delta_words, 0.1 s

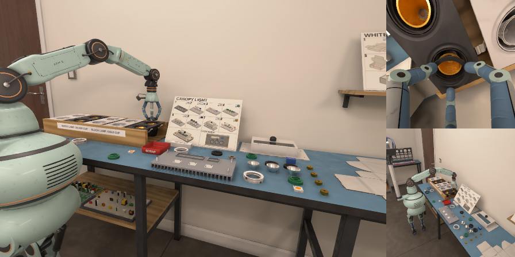R -252 211 1247, -1 100 0, -20 0 98, 56, tips 0 -35 146, 31 18 147, -32 19 146. Base. Camera 1150, 1 22 98, 100 -3 0

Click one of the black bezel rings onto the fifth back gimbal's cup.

R right 0 tipaway 0 close 15t500509498i488493497m511494497 B500500500
